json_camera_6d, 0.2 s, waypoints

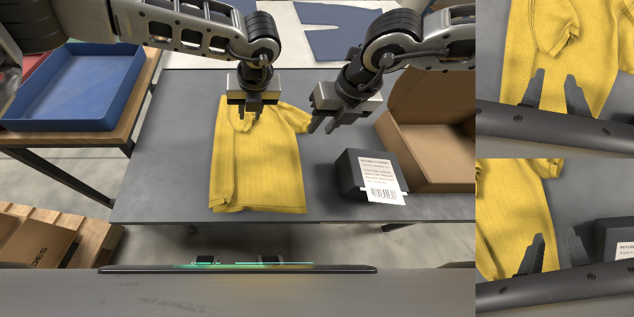R 198 -72 446, -5 41 91, 100 2 4, 31. L 32 -117 494, -1 33 94, 100 1 1, 30. Base. Head 0 58. Camera 468, 0 -53 -85
{"right": {"position": [0.198, -0.072, 0.446], "rotation": [0.001, -0.910, 0.414, 0.999, 0.021, 0.044], "gripper": 0.031}, "left": {"position": [0.032, -0.117, 0.494], "rotation": [0.003, -0.945, 0.328, 1.000, 0.006, 0.007], "gripper": 0.030}, "base": [0.000, 0.000, 0.000], "head": [-0.001, 1.014]}

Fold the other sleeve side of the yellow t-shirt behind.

{"right": {"position": [0.208, -0.082, 0.448], "rotation": [-0.007, -0.916, 0.402, 1.000, -0.006, 0.004], "gripper": 0.031}, "left": {"position": [0.028, -0.113, 0.490], "rotation": [0.001, -0.942, 0.336, 1.000, 0.000, -0.002], "gripper": 0.030}, "base": [0.000, 0.000, 0.000], "head": [-0.001, 1.012]}
